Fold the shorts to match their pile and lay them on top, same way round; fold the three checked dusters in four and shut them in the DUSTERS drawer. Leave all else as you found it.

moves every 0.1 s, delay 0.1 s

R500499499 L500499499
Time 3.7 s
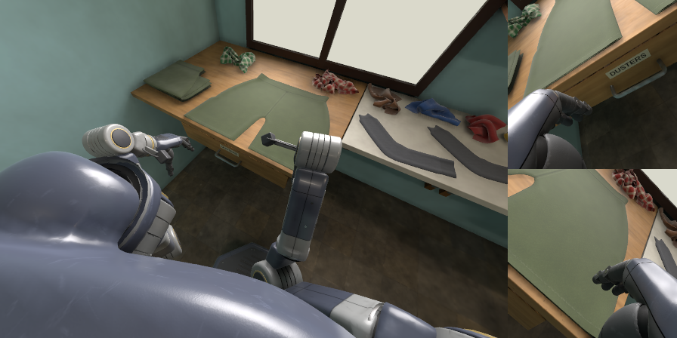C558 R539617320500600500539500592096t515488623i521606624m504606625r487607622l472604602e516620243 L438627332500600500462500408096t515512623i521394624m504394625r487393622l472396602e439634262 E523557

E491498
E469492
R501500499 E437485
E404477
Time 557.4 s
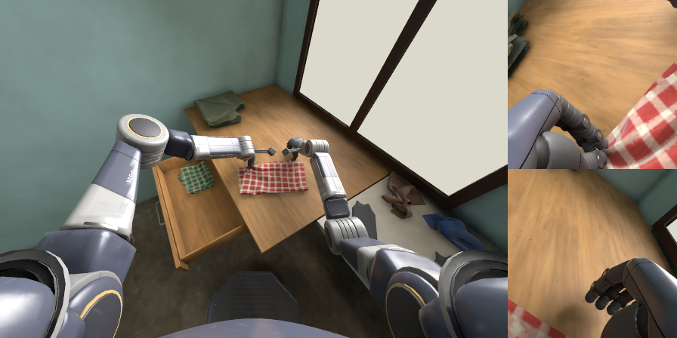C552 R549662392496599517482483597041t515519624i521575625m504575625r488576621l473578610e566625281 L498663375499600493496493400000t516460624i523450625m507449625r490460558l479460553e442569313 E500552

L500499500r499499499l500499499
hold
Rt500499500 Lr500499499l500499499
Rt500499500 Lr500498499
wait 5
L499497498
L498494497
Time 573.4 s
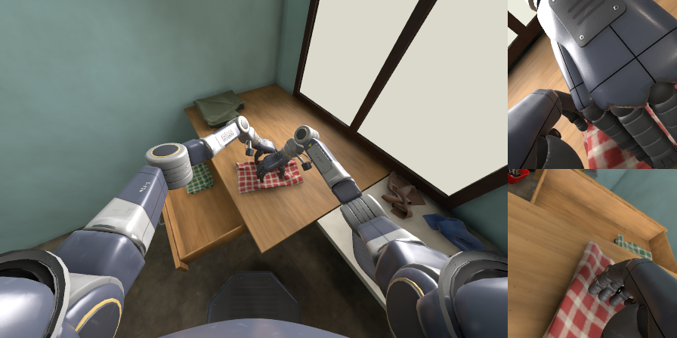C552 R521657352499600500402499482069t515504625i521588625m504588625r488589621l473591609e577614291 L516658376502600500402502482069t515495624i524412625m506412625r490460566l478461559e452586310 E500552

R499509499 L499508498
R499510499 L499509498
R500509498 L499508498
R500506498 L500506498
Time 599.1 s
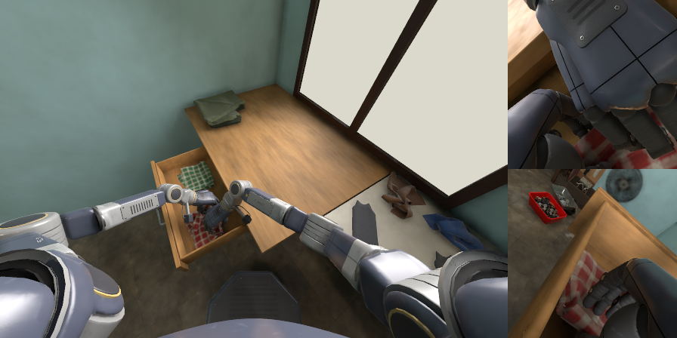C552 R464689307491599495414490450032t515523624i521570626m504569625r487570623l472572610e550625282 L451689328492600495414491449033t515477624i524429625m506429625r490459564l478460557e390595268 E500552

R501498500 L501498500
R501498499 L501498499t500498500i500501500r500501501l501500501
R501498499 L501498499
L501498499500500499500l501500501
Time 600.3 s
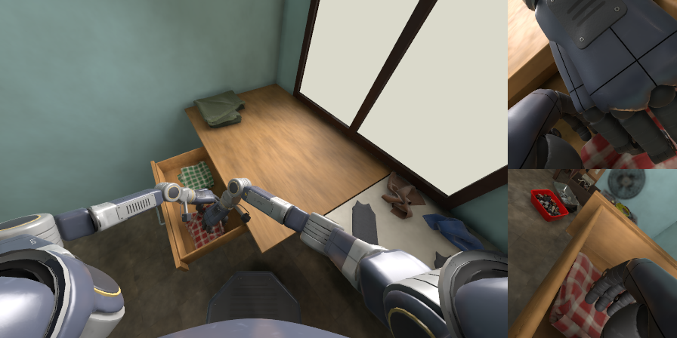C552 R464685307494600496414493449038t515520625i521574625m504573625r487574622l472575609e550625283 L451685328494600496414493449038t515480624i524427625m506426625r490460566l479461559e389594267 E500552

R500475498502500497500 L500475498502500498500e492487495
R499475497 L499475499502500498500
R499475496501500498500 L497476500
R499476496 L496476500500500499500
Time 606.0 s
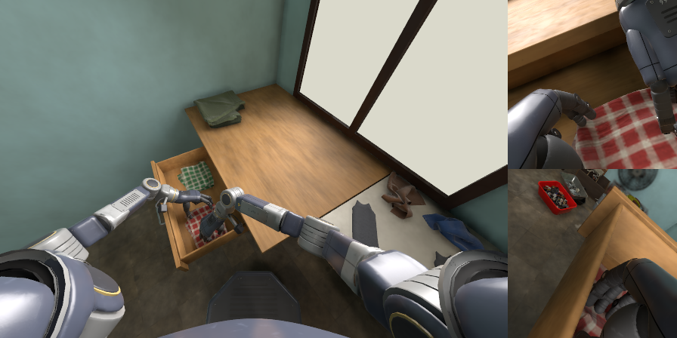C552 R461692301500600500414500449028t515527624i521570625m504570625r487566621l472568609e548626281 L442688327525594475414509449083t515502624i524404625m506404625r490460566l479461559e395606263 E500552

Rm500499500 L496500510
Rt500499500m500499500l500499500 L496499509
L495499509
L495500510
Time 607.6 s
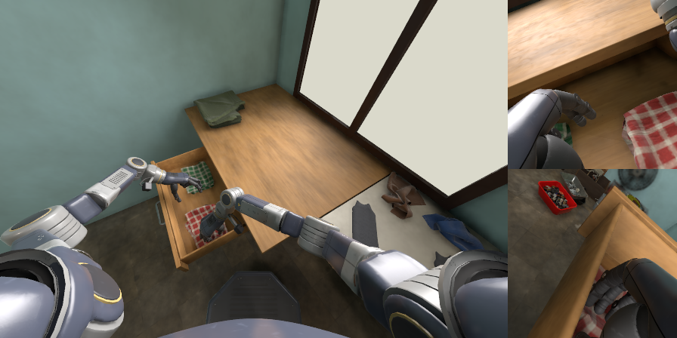C552 R461692301500600500414500449028t515526624i521570625m504569625r487564621l472566609e548626281 L430672340524594475414509449083t515502624i524404625m506404625r490460566l479461559e394598273 E500552

L498475497
L499482498
L500490498
hold
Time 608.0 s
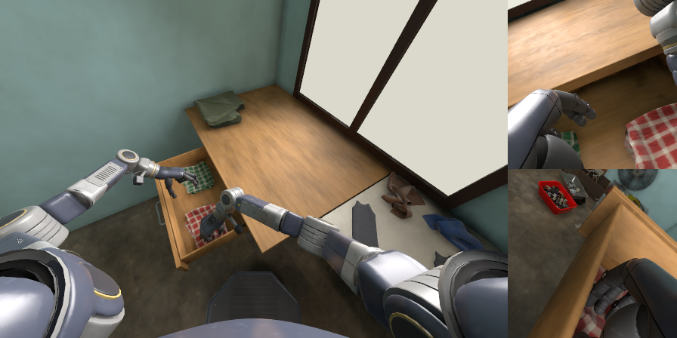C552 R461692301500600500414500449029t515526624i521570625m504569625r487564621l472566609e548626281 L429663339524594475414509449083t515502624i524404625m506404625r490460566l479461559e390592270 E500552

hold
hold
R501494500t500498500i500501500m500501500r500501500l500501500 L500495499502498500500t500491500i500509500m500509500
R501487500t500495500i500504500m500504500r500506500l500506500 L500489498504496501500t500487500i500513500m500512500
R500480499t500492500i500507500m500507500r500511500l500512500 L499483496507493501500t500487500i500513500m500512500
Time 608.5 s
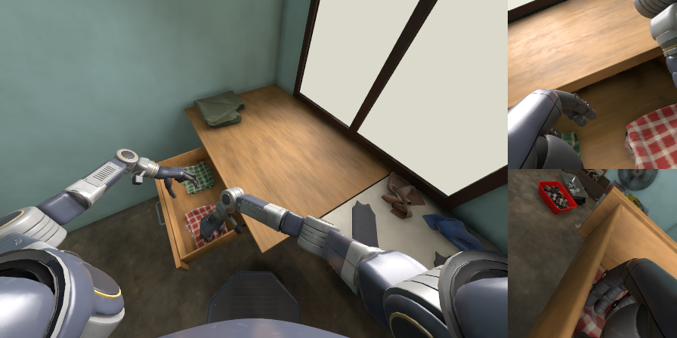C552 R461691301500600500414500449029t515525624i521570625m504569625r487564621l472567609e548626281 L429662339525594476415509448080t515500624i524406625m506406625r490460566l479461559e389592268 E500552

R500476499t500492500i500507500m500508500r500511500l500512500 L498478495509491501500t500496500i500502500m500502500e485491472
R500474500r500509500 L497476495509491502500t501484499i499508500m500508499r500499498l500500499e487491471
R500473500 L499477494508491502500t500499500i500502500m500501500r500499500l500501500e490494471
R502471500 L504476492508489502500t501487499i499509500m500508499r500500498l500500499e491492470
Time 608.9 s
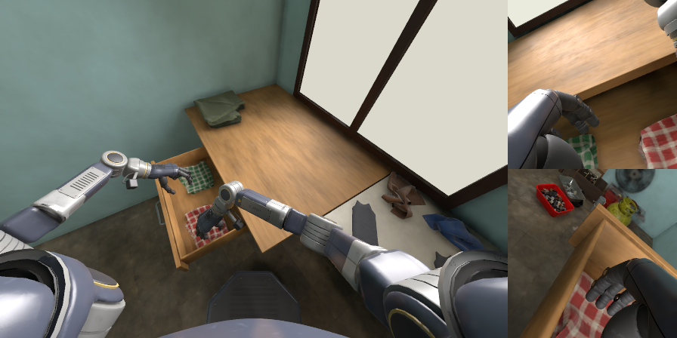C552 R461681301500600500414500449045t515517624i521577625m504577625r487576622l473579610e550625283 L428653338524597491421514440056t515488624i524417625m506416625r490460566l479461559e383589256 E500552

R503468499500501500500 L508474488507488502500t500505500i500499500m500500501r500500501l500500501e491487469
R504465499500502500500 L511473485507487502500e491480468
R505464499500503500500 L512473484507487502500r500500501
R504464499 L513473484506487503500
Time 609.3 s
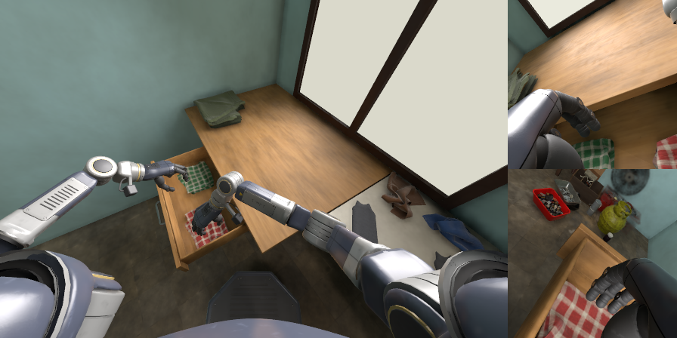C552 R462667302500600500413500451047t515516624i521578625m504578625r487578622l473580610e552623285 L430642334521598506433519428048t515484624i523421625m506420625r490460566l478461559e379582242 E500552

R504465499500502500500e499495506 L514473484506487503500
R504468499500503500500e499496505 L513475485505488502500
R504471499e499495507 L511478487505489501500e500454495
R509472500500504500500 L511481489504490500500e502469496
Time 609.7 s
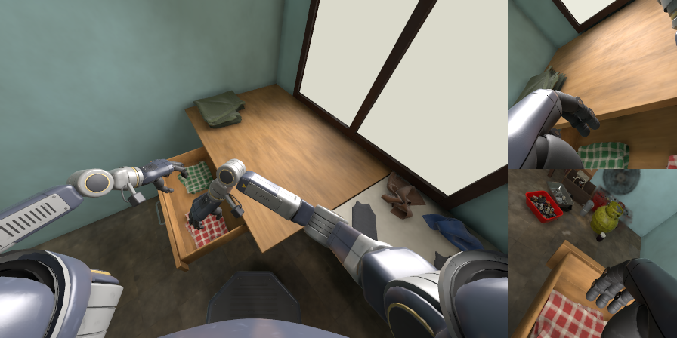C552 R463652302499600500411500454047t515516624i521578625m504578625r487578622l473580610e553622287 L435631328514597518447523418052t515487624i523420625m506420626r490460566l478461560e377565234 E500552

R518473500500508500500 L511484491503491499500e501496490
R525474499500509500500 L510486493503491499500e500523484
R527475499500510500500 L508487494503490499500
R526475499500510499500 L507487495503490499500
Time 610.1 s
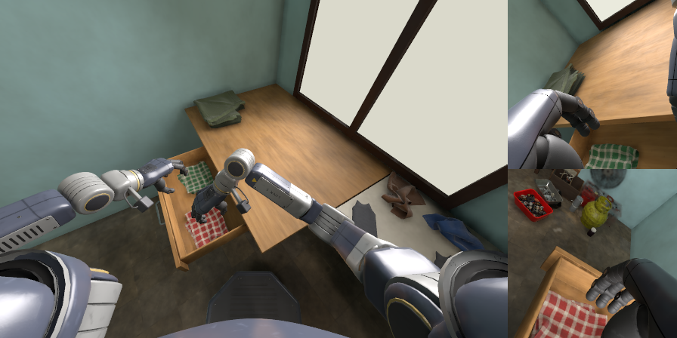C552 R470640302499600500407499463047t515516624i521578625m504578625r487578622l473580610e557622287 L439623325512596526460528413052t515487624i523420625m506420626r490460566l478461560e377561228 E500552

R526475499499510499500 L507487495503490499500
R523478500499509500500 L506489495503492499500
R518483499500506500500 L505491496502494499500
R511489499500504499500 L503494497501496500500
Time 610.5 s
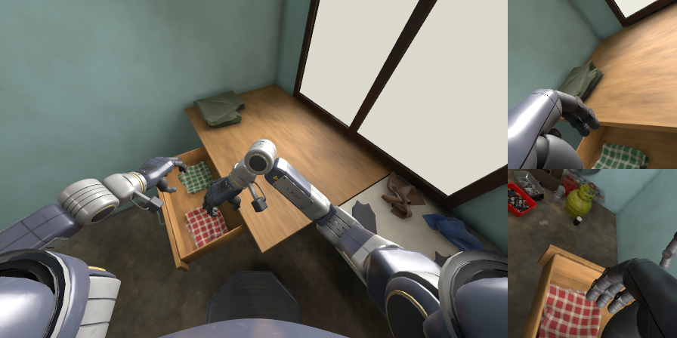C552 R481629302499600500402499478047t515516624i521578625m504578625r487578622l473580610e563623286 L442618323509594532473533410052t515487624i523420625m506420626r490460566l478461560e379577223 E500552

R505495499
hold
L501499499500500500500
L502499499
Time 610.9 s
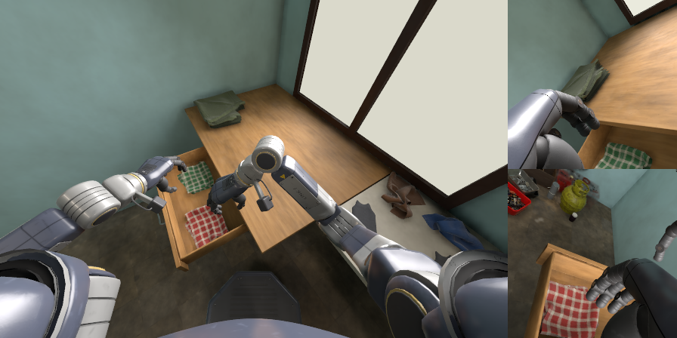C552 R484626302500600500402500482047t515516624i521578625m504578625r487578622l473580610e564622286 L442617323508594533477534409052t515487624i523420625m506420626r490460566l478461560e380580222 E500552

hold
hold
R500500499501499501500
R499500499501498502500
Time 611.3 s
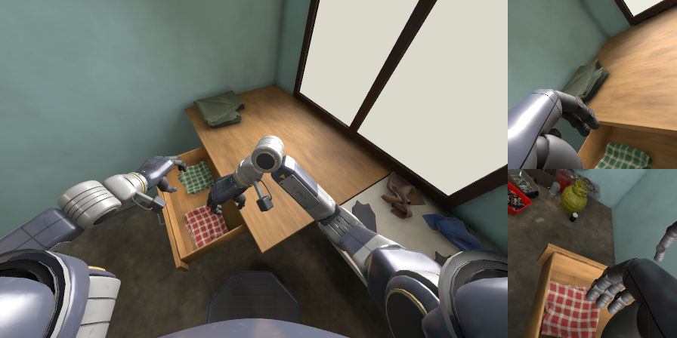C552 R484626302500600500402500481047t515516624i521578625m504578625r487578622l473580610e564622286 L442616323508594533477534409052t515487624i523420625m506420626r490460566l478461560e380580223 E500552

R499499498501498502500
R498499498501497503500
R497499497501495504500
R496499497501494504500
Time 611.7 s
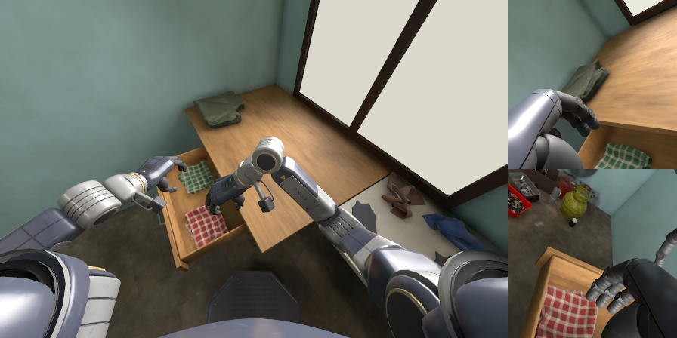C552 R483626301496600501403497477047t515516624i521578625m504578625r487578622l473580610e564623285 L442617323508594533477534409052t515487624i523420625m506420626r490460566l478461560e380580223 E500552

R494499497502493505500
R493499497503492507500e496505494
R493499496504492508500e496506492
R493498496504491508500e498505494
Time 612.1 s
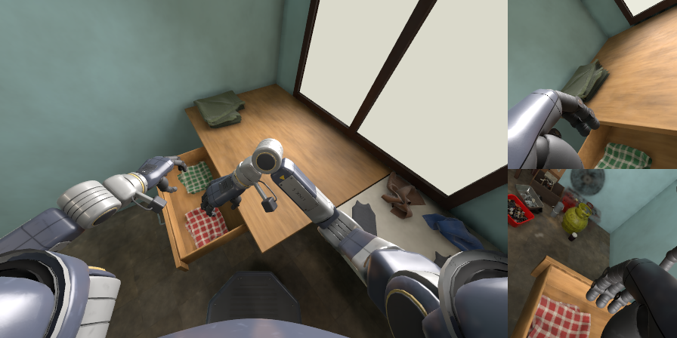C552 R479626301487599504407489466047t515516624i521578625m504578625r487578622l473580610e563624284 L442617323508594533477534409052t515487624i523420625m506420626r490460566l478461560e380580223 E500552

R492497496504490509500e498504495
R490497496505490511500e498505493
R489497496506490512500e498505492
R489496497506490513500e497505492
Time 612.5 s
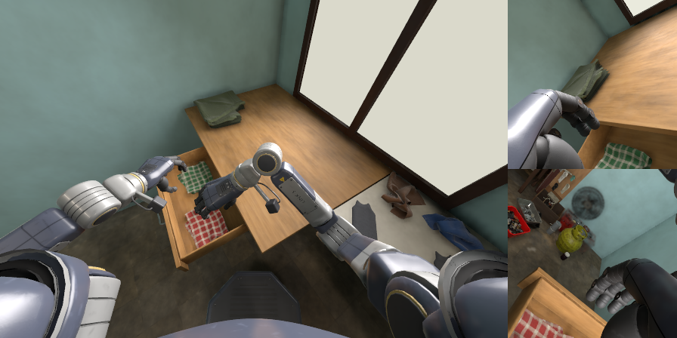C552 R474625299471595508415478451047t515516624i521578625m504578625r487578622l473580610e562626281 L442616323508594533477534409052t515487624i523420625m506420626r490460566l478461560e380580223 E500552

R489495497507490514500e497506491
R489495497508491514500e497506491
R488494498509491515500e498506490
R488493499510492517500e498506490
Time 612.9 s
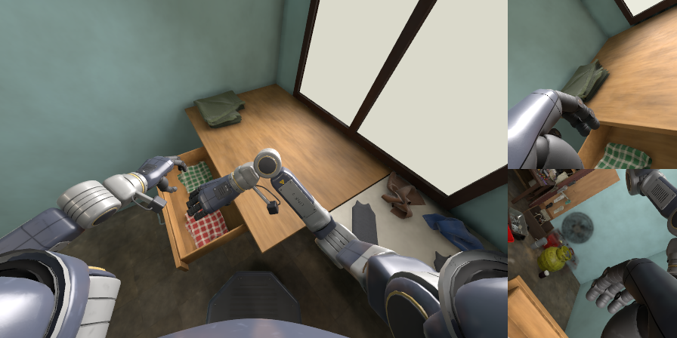C552 R468622299450586512430468436047t515516624i521578625m504578625r487578622l473580610e561629277 L442616323508594533477534409052t515487624i523420625m506420626r490460566l478461560e380580223 E500552

R488492500510493518500e498506489
R488491502511494518500e497506488
R488490502512496518500
R489490503513497519500
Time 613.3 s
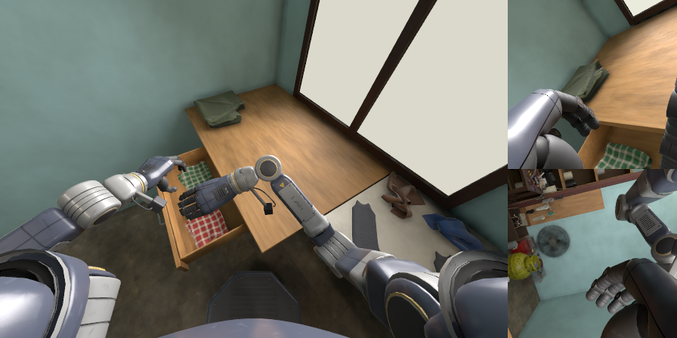C552 R461618300428567518446463424047t515516624i521578625m504578625r487578622l473580610e560631272 L442616323508594533477534409052t515487624i523420625m506420626r490460566l478461560e380580223 E500552

R491490506514499519500
R492490508515501519500
R494489509516503519500
R496490511516505519500
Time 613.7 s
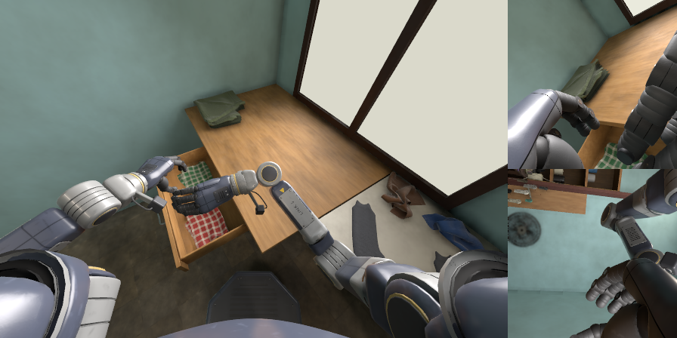C552 R456613303412538530457466416047t515516624i521578625m504578625r487578622l473580610e559634266 L442617323508594533477534409052t515487624i523420625m506420626r490460566l478461560e380580223 E500552

R497491514516507518500
R499492516516510516500
R502493518516513515500
R505493523515518516500
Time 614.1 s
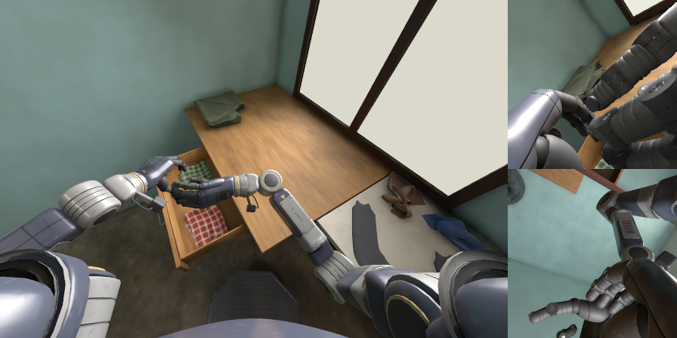C552 R455608311411505546454474415047t515516624i521578625m504578625r487578622l473580610e559636259 L442617323508594533477534409052t515487624i523420625m506420626r490460566l478461560e380580223 E500552

R505490528505523515500e494505477
R504486528489524513500e492504480
R504483521475519513500e493502484
R506481516467515517500e493501487
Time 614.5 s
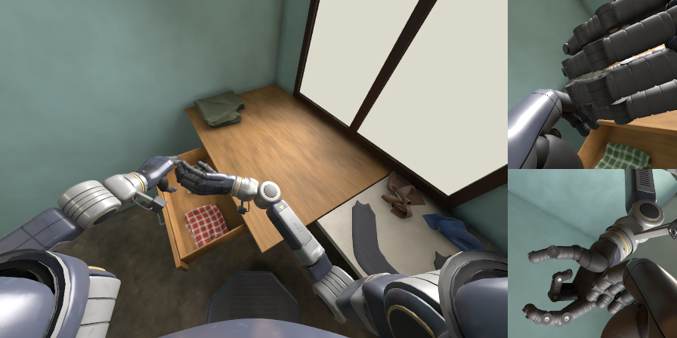C552 R457602324432492573435460435047t515516624i521578625m504578625r487578622l473580610e557638250 L442616323508594533477534409052t515487624i523420625m506420626r490460566l478461560e380580223 E500552

R509481513465513520500e494501488
R514483511465511523500e496501489
R519485510466511526500e498501489
R523488508467512528500e500501490
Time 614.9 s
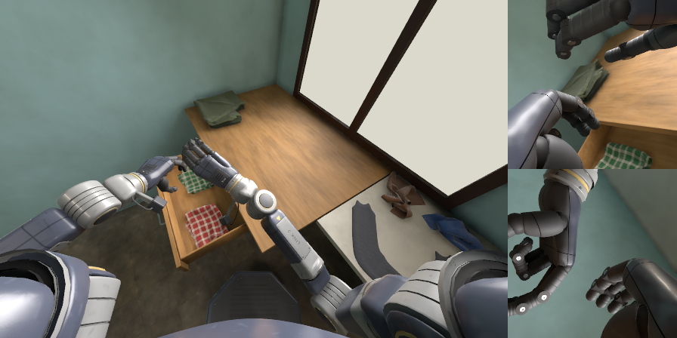C552 R462596331446516583447418481047t515516624i521578625m504578625r487578622l473580610e554639245 L442617323508594533477534409052t515487624i523420625m506420626r490460566l478461560e380580223 E500552

R527490506469512529500e501500490
R533490507472513531500e502500491
R542491510477516530500e501500493
R557492517482523524500e499500495
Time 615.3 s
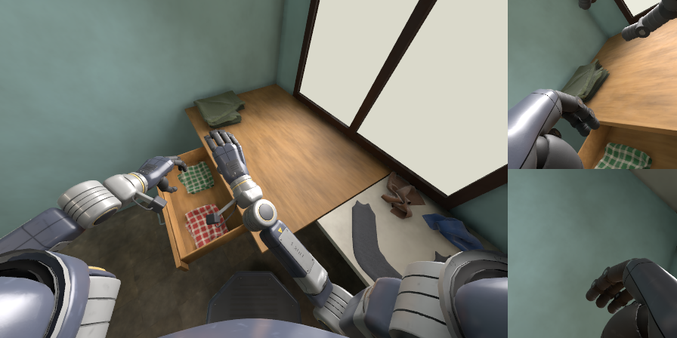C552 R475593335451532581490405531047t515516624i521578625m504578625r487578622l473580610e555639240 L442617323508594533477534409052t515487624i523420625m506420626r490460566l478461560e380580223 E500552

R572494524486529512500e495500498
R581500527488532499500e491500500
R580508522487529490500e488500500
R571514515485524485500e487499501
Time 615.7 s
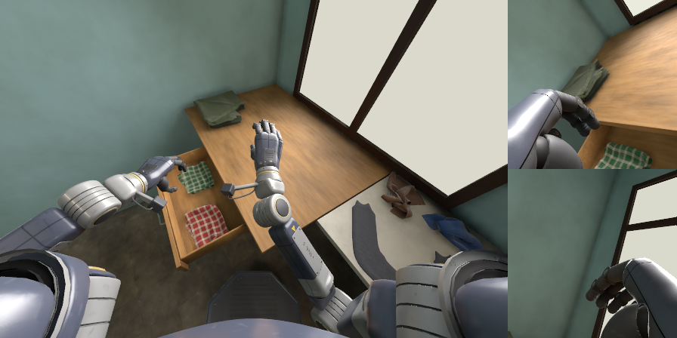C552 R508593346483545588519414547047t515516624i521578625m504578625r487578622l473580610e553639239 L442617323508594533477534409052t515487624i523420625m506420626r490460566l478461560e380580223 E500552

R561517508483519483500e487499502
R554519502482514484500e488499502
R548520497481510485500e488499501
R543520494481508485500e488498502
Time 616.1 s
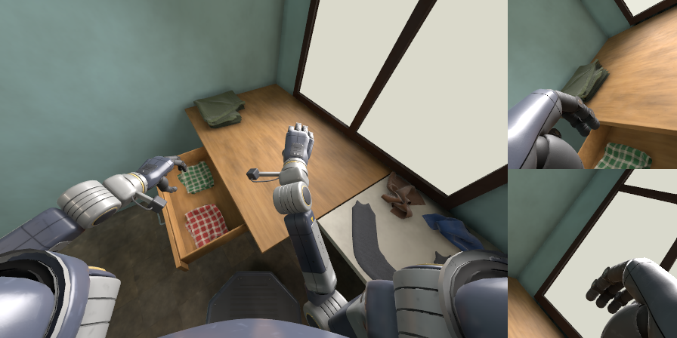C552 R535602349518566573514425565047t515516624i521578625m504578625r487578622l473580610e549639239 L442616323508594533477534409052t515487624i523420625m506420626r490460566l478461560e380580223 E500552

R538520491481505486500e488498502
R534521488480502488500e487498502
R530519485481500490500e486497502
R525515485482499492500e483496503
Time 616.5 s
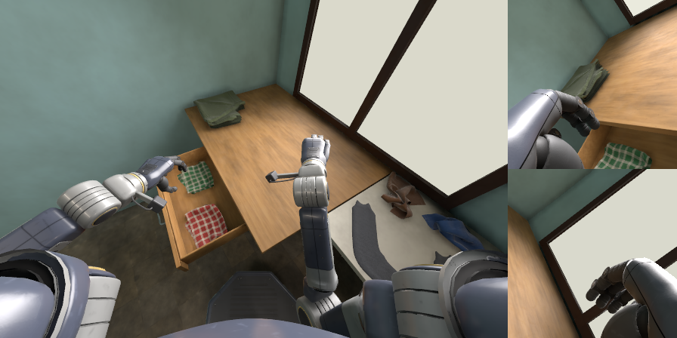C552 R552612344536579549505446584047t515516624i521578625m504578625r487578622l473580610e544638239 L442616323508594533477534409052t515487624i523420625m506420626r490460566l478461560e380580223 E500552

R519511485484497496500e476494506
R513505486488497501500e467491509
R507499489493497504500e462488511
R503495492496498507500e463485512
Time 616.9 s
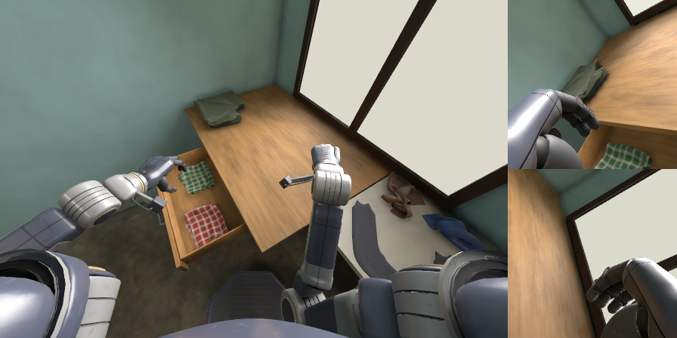C552 R559617337537587534499464593047t515516624i521578625m504578625r487578622l473580610e533635242 L442616323508594533477534409052t515487624i523420625m506420626r490460566l478461560e380580223 E500552

R500494494498499508500e466483513
R500495494499499508500e469482512
R499495494499498507500e471481511
R498495494499498507500e474480510
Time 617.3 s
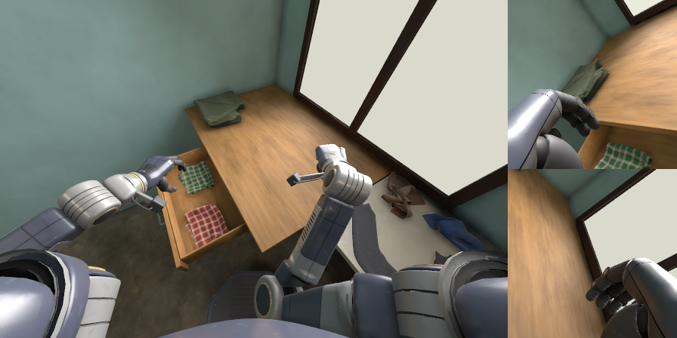C552 R559615335526591531501467595047t515516624i521578625m504578625r487578622l473580610e518628246 L442616323508594533477534409052t515487624i523420625m506420626r490460566l478461560e380580223 E500552

R498497494500498507500e476481509
R498497494500498506500e478481508
R497497494500498506500e481481508
R497497495500498506500e483482508
